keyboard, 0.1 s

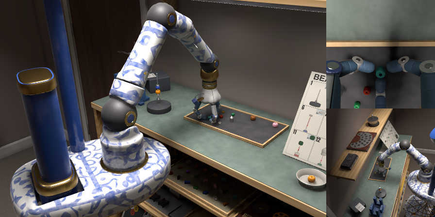R 158 686 1350, 0 100 0, -26 0 97, 24, tips 0 -20 132, 18 10 132, -18 10 132. Base. Camera 694, -2 42 91, 100 5 0

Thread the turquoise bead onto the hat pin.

> x5 thumb 0 2 0 index -2 -1 0 middle 2 -1 0
